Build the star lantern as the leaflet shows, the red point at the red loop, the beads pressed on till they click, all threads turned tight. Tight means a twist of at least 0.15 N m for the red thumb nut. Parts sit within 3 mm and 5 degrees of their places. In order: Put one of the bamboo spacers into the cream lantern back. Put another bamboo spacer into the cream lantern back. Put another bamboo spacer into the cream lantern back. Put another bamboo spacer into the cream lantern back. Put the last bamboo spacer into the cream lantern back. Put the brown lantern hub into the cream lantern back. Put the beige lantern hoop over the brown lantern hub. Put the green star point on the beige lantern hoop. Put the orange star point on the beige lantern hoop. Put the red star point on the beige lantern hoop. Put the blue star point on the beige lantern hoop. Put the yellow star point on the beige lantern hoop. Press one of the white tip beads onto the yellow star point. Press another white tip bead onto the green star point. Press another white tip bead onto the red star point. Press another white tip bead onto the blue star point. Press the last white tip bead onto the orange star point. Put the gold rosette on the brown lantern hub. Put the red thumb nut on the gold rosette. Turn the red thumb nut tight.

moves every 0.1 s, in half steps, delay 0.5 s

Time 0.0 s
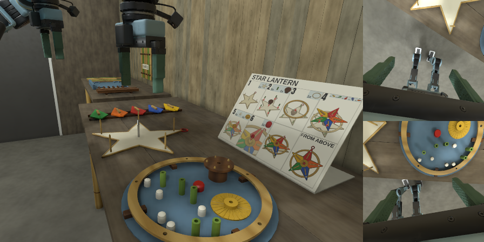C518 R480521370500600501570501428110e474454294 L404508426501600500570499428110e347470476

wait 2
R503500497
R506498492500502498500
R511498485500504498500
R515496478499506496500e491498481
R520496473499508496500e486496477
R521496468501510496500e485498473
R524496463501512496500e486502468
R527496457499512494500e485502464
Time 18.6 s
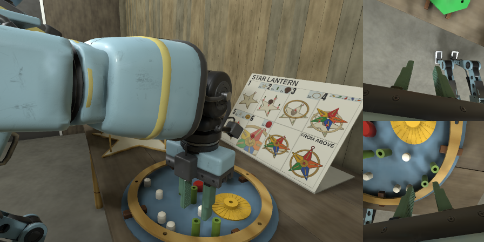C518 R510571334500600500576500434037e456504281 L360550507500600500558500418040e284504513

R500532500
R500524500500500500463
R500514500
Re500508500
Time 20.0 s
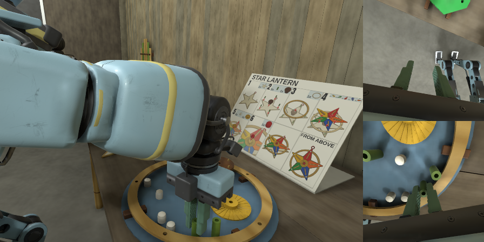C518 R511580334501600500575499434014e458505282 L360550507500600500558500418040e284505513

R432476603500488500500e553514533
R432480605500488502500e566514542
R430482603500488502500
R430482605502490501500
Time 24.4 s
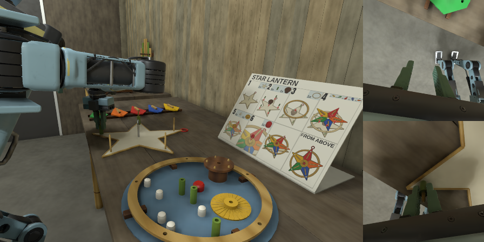C518 R421579465499600500597501477014e478520414 L360550507500600500557500418040e284504513

R502456500
R501448498
R514450480500502500503
R534458455500504500500
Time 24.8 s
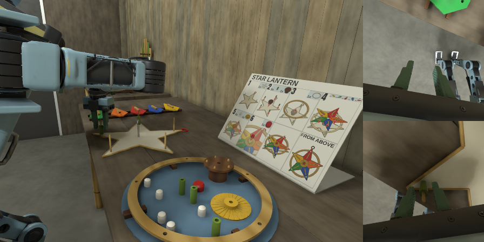C518 R421579464499600500597501477034e478520414 L360550507500600500558500418040e284504513

R555470429500504500500e554480434
R569482410500506500500e565484409
R575490400498506500500e565492392
R577496399498506500500e558498381
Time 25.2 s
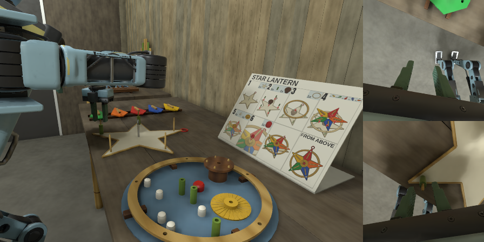C518 R421569464499600500597501477034e479516414 L360550507500600500558500418040e284504513

R577500399498508500500e549500371
R577502399500508500500e537500364
R577504399500506500500e525500354
R577506399498506499500e512498353
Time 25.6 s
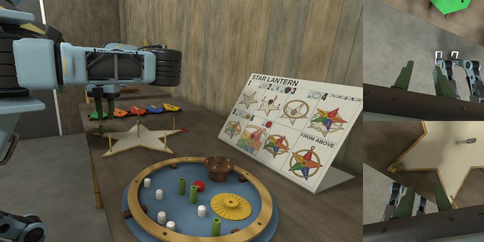C518 R434564448500600501596501473037e490511400 L360550507500600500557500418040e284504513

R574508398498508499500
R574510398498508500500
R575508400498506500500
R577510399498506500500
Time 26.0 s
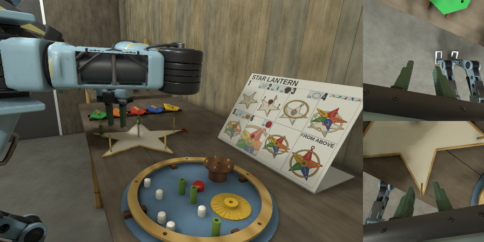C518 R450563426500600501595501468037e501511372 L360550507500600500557500418040e284505513

R575510400500506500500
R575508402500508498500
R575508402498508499500
R577510399498508500500
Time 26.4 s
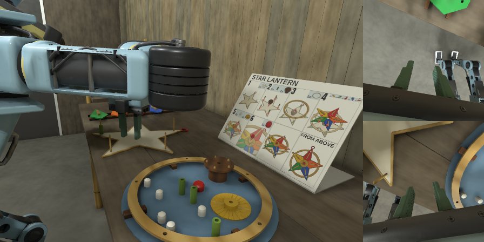C518 R467565405500600501593500463037e501511339 L360550507500600500557500418040e284505513

R577510399500506500500
R577508399500506498500e431492434
R575508402500508498500e441496452
R575508402500508498500e450498463
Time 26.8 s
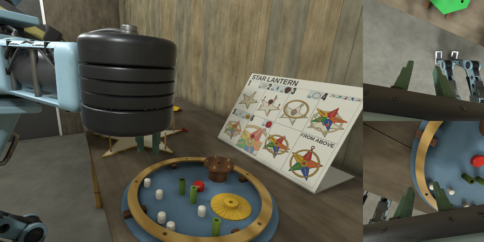C518 R483567383500600500591500459037e488510309 L360550507500600500557500418040e284505513

R575508402500506500500e461498472
R574506404500506500500e473498484
R562504417500506498500e481498488
R546500442500504498500
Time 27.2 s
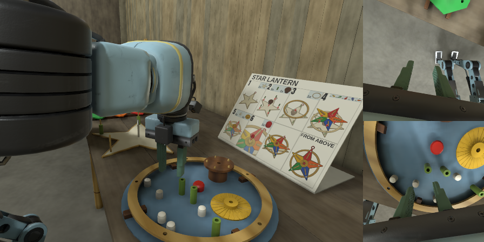C518 R500569361501600500589500454037e472507292 L360550507500600500558500418040e284504513

R525500467
R509500487
hold
hold
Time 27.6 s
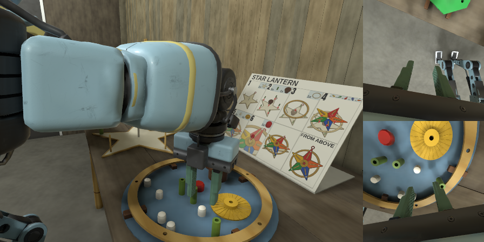C518 R516570340500600501586500450037e464506285 L360550507500600500557500418040e284504513

hold
R500510502
R502522501
R502532500
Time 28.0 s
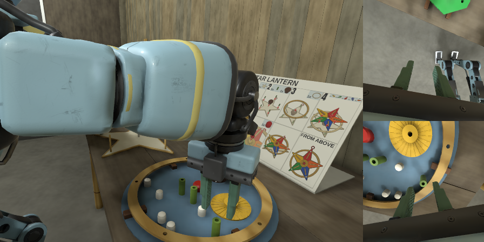C518 R521570334501600501586499449037e462506284 L360550507500600500558500418040e284504513

R500538500
R500534500
R500526500500500500463
hold
R498504500
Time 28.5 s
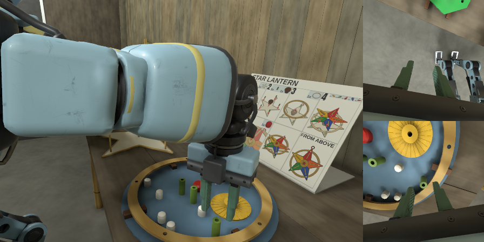C518 R521572334501600500586499449037e463506285 L360550507500600500558500418040e284504513

hold
hold
hold
R498484511
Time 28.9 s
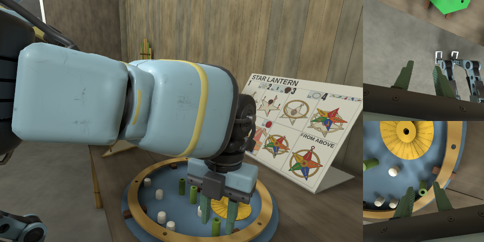C518 R521579334501600500586499449032e464506285 L360550507500600500557500418040e284504513

R496464528500498500500
R493450563500494500500e522508513
R486448596500494500500e542512529
R484454615498492500500
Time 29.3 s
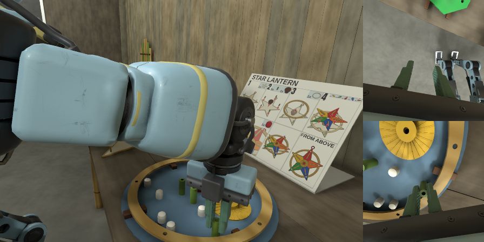C518 R521580334501600500586499449014e464506285 L360550507500600500557500418040e284504513

R482464622499492502500
R481472626500492502500
R481478628500492500500
R481482628500492500500
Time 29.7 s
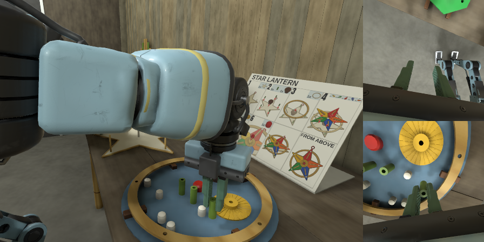C518 R519572344502600501587499451014e466506287 L360550507500600500558500418040e284504513

R481484628500492500500
R481486628502492500500e560502603
R479490628502492500500e551500611
R479492628500492500500e544498615
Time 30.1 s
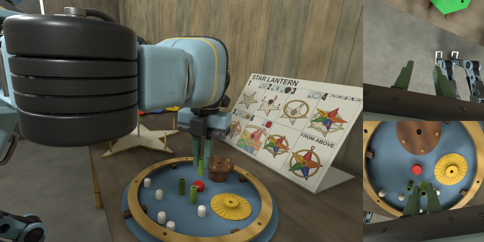C518 R515565370500600500590500456014e480508299 L360550507500600500558500418040e284504513

R479496628500492500500e535500621
R482494630502492500500e525498622
R482494630502492500500
R479498628500492500500
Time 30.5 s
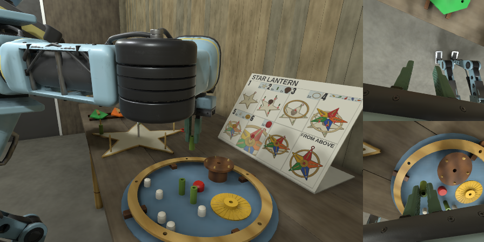C518 R511561398500600500592500461014e494509320 L360550507500600500558500418040e284505514

R479500628502492500500
R482502630502492500500
R481504628502492500500
R481506626502492500500e461494622
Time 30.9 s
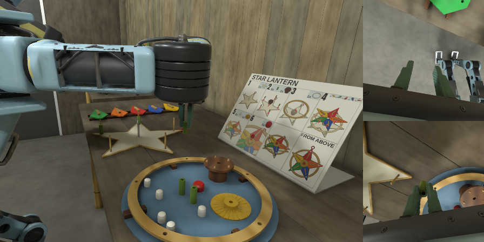C518 R506560426500600500594500467014e502509346 L360550507500600500557500418040e284505514

R483506619501494498500
R487504593501494498500
R492504562
R499502529
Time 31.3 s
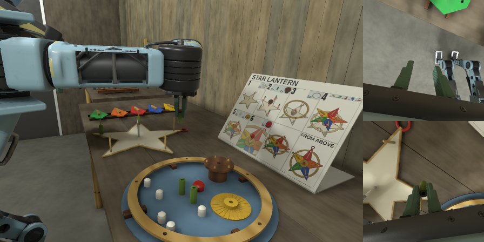C518 R502560454499600500596501472014e501510374 L360550507500600500558500418040e284505514

hold
hold
hold
hold
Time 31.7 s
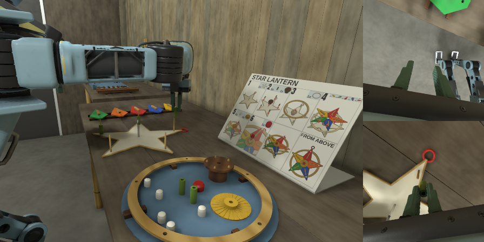C518 R498561476499600500597501477014e491509398 L360550508500600500558500418040e284504513

hold
R494504499
R487506499
R489512498
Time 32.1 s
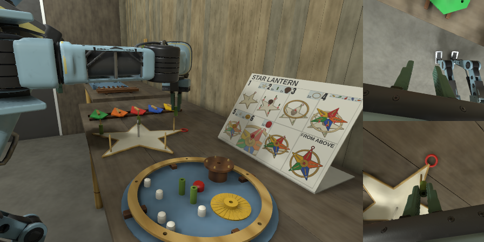C518 R498561479500600500597500477014e489509402 L360550507500600500557500418040e284504513

R496518499
R500528500
R500538502
R500552500
R500560500
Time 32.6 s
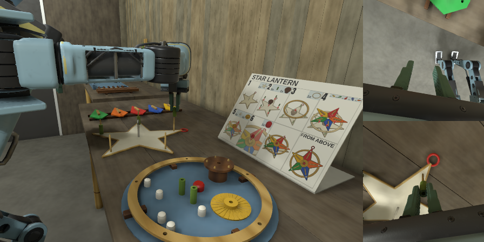C518 R496562478500600500597500477014e489510402 L360550507500600500557500418040e284504513

R500552500502500500500
R500534502
R500516500
hold
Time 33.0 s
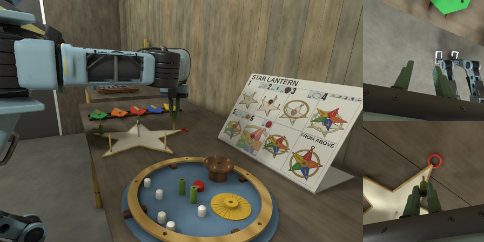C518 R496569478500600500597500477014e489513402 L360550507500600500558500418040e284504513

hold
hold
R500500500500500500520
hold
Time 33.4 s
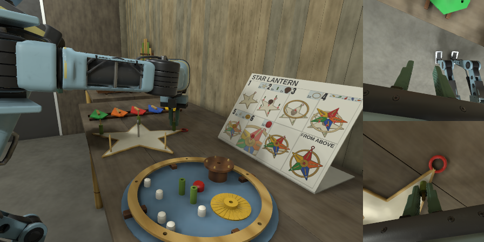C518 R496579478500600501597501477014e488518402 L360550507500600500558500418040e284504513

hold
hold
R500492500e501488504
R500476500
R503462485
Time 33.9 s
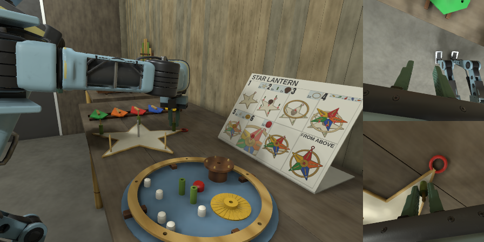C518 R496579478500600501597500477025e488519402 L360550507500600500558500418040e284504513

R504456456
R506458422500498500503
R507468393
R510478376
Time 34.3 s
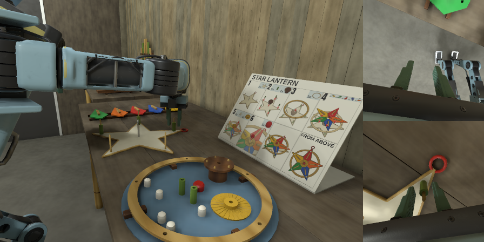C518 R496578479500600501597500477034e488518402 L360550507500600500558500418040e284504513

R512486368e535488372
R509494366498498500500
R509498366
R510502368
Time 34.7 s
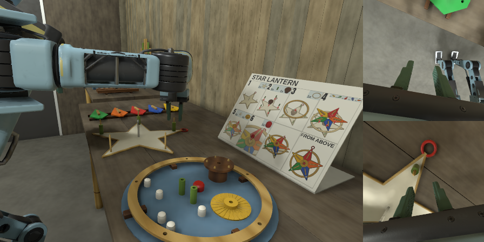C518 R497569467500600501598500478037e494514392 L360550507500600500557500418040e284504513

R510504368
R510506368
R510508368498498500500
R510510368
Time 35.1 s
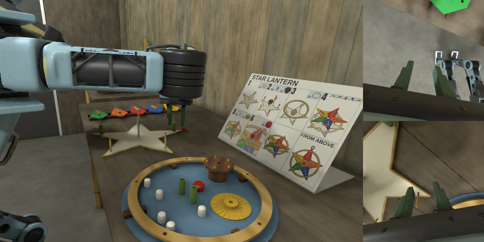C518 R499566439501600501598499479037e502512365 L360550507500600500557500418040e284504513

R510510368
R508512369
R509512373499498502500
R507510391
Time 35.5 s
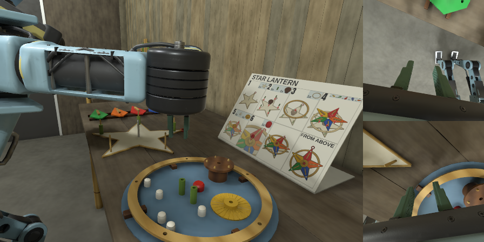C518 R502567411501600501598499479037e500512337 L360550507500600500557500418040e284504513

R506508422
R504506456
R502502483
hold
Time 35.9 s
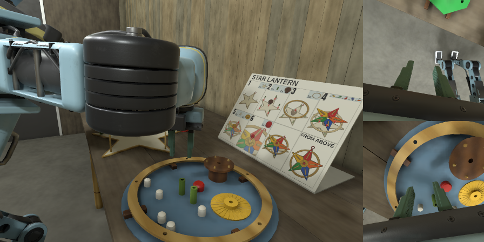C518 R504569383501600501598499480037e489510310 L360550507500600500557500418040e284504513

R500500500
hold
R500506500
R500516500
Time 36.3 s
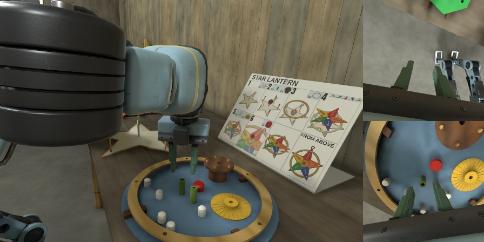C518 R505571368501600501598499481037e478507296 L360550507500600500558500418040e284504513

R499526502
R499534502
R500534500
R500530500
R500520500502500500463
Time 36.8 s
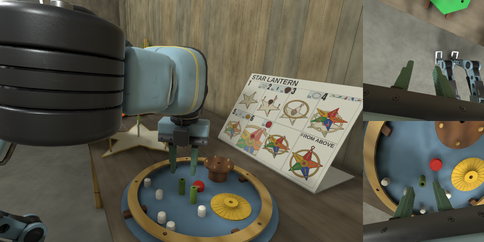C518 R505571368501600500598499481037e478507296 L360550507500600500558500418040e284504513

hold
hold
hold
hold
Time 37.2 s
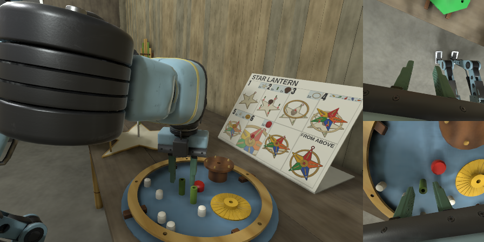C518 R505578368501600500598499481037e478508297 L360550507500600500557500418040e284504513

hold
hold
hold
R492488508
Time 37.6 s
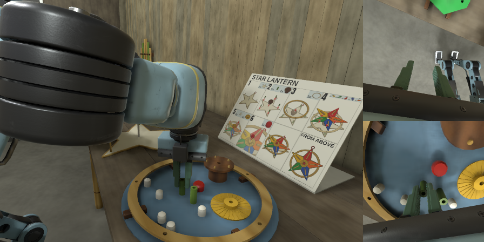C518 R505580368501600501598499481014e479508297 L360550507500600500557500418040e284504513

R480474521
R457464543
R436460560
R423462572500502500500
R418468577
R416472580e557508583
R416476580e558500595
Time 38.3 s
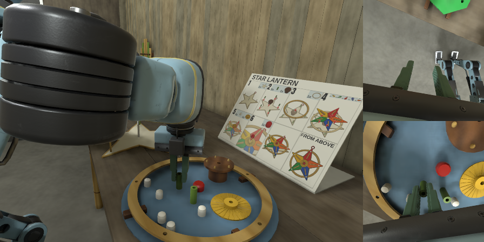C518 R502576371501600501598499480014e479508298 L360550507500600500558500418040e284504513

R417478582500502500500
R414480580
R417482582
R416486580500502502500
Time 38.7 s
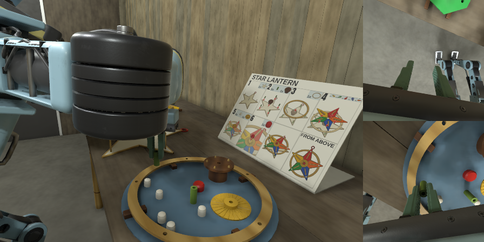C518 R485569387501600501598499480014e487510307 L360550507500600500558500418040e284504513

R416488580e515496642
R421490574
R439496556
R463500536502502500500
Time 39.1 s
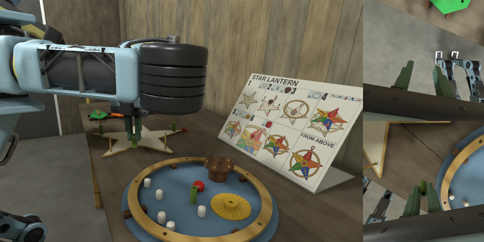C518 R466564404501600501598499479014e499510331 L360550507500600500558500418040e284505513

R483500516
hold
hold
R500500500
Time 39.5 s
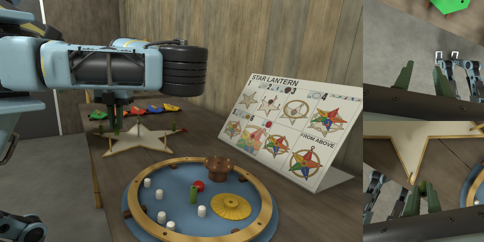C518 R449562420500600500598500478014e502510362 L360550507500600500558500418040e284504513

hold
R491500498
R485504497499500502500
R487510497
R496518499
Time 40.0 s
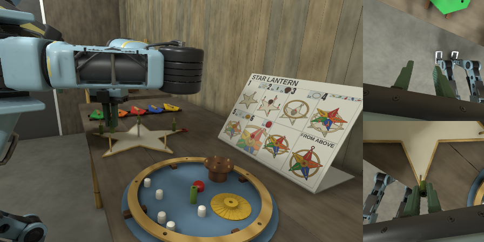C518 R445562423500600501597500477014e501510370 L360550507500600500557500418040e284504513

R500528500
R500538500
R500552500
R500560500
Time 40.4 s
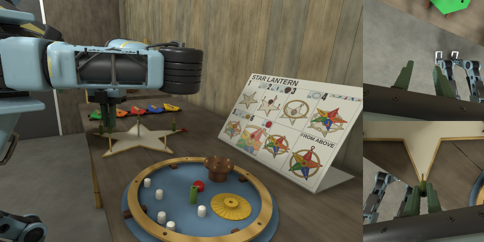C518 R443562423499600500597501477014e501511372 L360550507500600500558500418040e284504513

R500550500e498522499
R500534500
R500516500
R500506500
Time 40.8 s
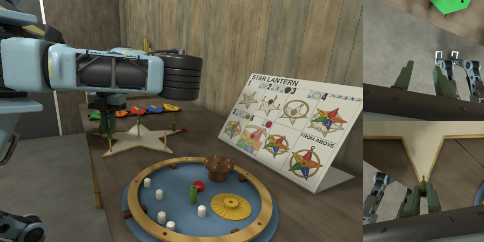C518 R443569423499600500597501477014e501514372 L360550507500600500558500418040e284504513

hold
hold
R500500500500500500520
hold
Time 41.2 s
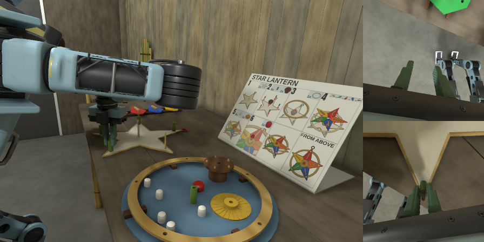C518 R443579423499600500597501477014e500520371 L360550507500600500558500418040e284504513

hold
hold
R500496500
R500480500
R500464500
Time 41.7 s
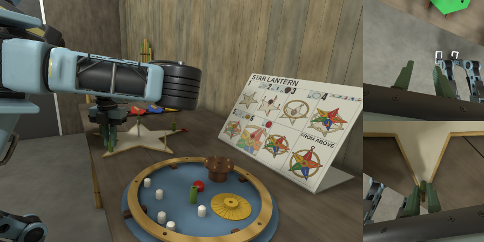C518 R443579423499600500597501477020e500520371 L360550507500600500558500418040e284504513

R502450500
R507444494500500500503
R527450475500504500500
R552462451500508500500
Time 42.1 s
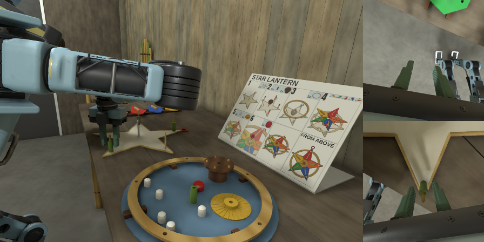C518 R443579423499600500597501477034e500520371 L360550507500600500558500418040e284504513

R572478431500510500500
R584490420500512500500e492484354
R589502417500512500500e476488347
R589508417500512498500
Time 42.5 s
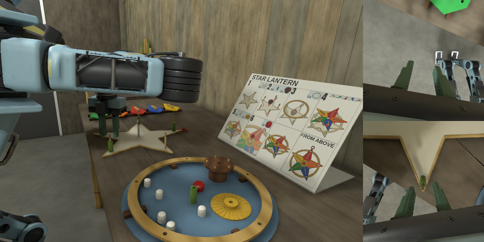C518 R444569423499600501597501477037e501515371 L360550507500600500558500418040e284504513

R589514415498512499500
R589514417498512500500
R589514417500512500500
R589516417500512498500
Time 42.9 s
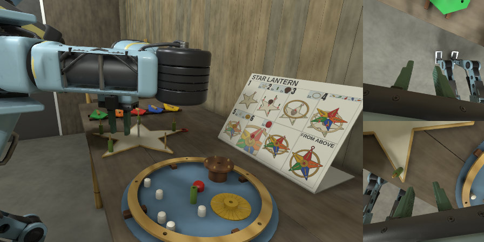C518 R458563409499600501595501470037e502511345 L360550507500600500557500418040e284504513

R589516417500512498500
R589514417500512498500
R588512419500510500500e458496452
R581510425500510500500e465500465
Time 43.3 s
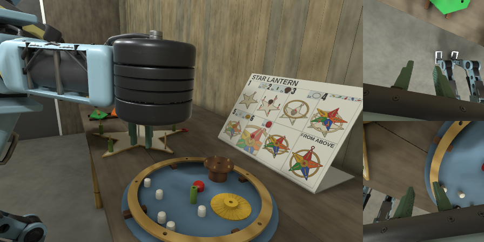C518 R478566391500600501592501462037e492510316 L360550507500600500557500418040e284504513

R562506442500508498500
R540504462500506498500
R519502483
hold
